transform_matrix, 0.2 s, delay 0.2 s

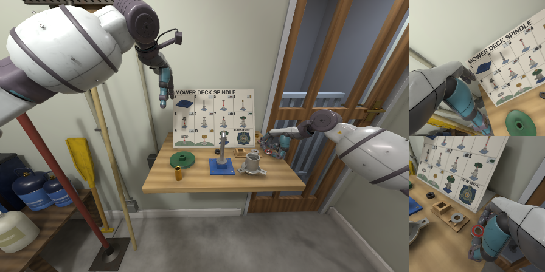R 797 -335 -1, -13 38 -92, 95 31 0, 21, tips 24 28 133, 25 86 135, 8 54 92. L 823 121 258, 0 0 -100, -100 0 0, 119, tips 22 14 152, 30 -130 154, 6 -130 154. Camera 268 -4 381, 88 -4 -47, -5 -100 0
right matrix: -0.286 0.950 -0.125 0.797 0.870 0.313 0.382 -0.335 0.402 0.001 -0.916 -0.001; gripper: 0.021; thumb: 0.024 0.028 0.133; index: 0.025 0.086 0.135; middle: 0.008 0.054 0.092
left matrix: 0.000 -1.000 0.000 0.823 -1.000 0.000 -0.001 0.121 0.001 0.000 -1.000 0.258; gripper: 0.119; thumb: 0.022 0.014 0.152; index: 0.030 -0.130 0.154; middle: 0.006 -0.130 0.154

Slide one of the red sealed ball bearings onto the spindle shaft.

right matrix: -0.286 0.950 -0.127 0.796 0.869 0.313 0.382 -0.335 0.403 -0.001 -0.915 -0.003; gripper: 0.004; thumb: 0.025 0.038 0.131; index: 0.027 0.077 0.132; middle: 0.008 0.054 0.085
left matrix: 0.000 -1.000 -0.001 0.824 -1.000 0.000 -0.001 0.120 0.001 0.001 -1.000 0.258
